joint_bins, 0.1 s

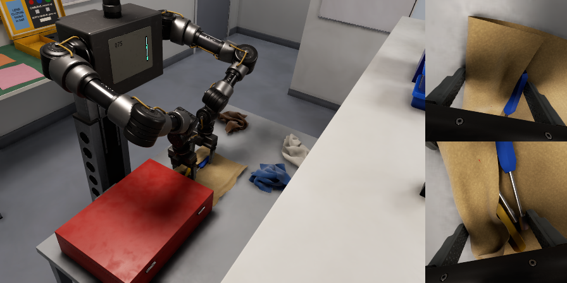R joints 79 6 -116 103 -57 -17 94, 403 -24 17, 1 14 -99, 100 -1 0, 88. L joints 79 18 -116 109 -57 -19 86, 403 99 17, 0 -13 -99, 100 -1 0, 89. Torso joints 795. Base. Camera 1002 -835 941, -40 69 -60, 83 55 7

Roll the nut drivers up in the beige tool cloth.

128 128 128 130 127 127 129 199 128 128 128 129 128 127 129 199 128 128 128 128
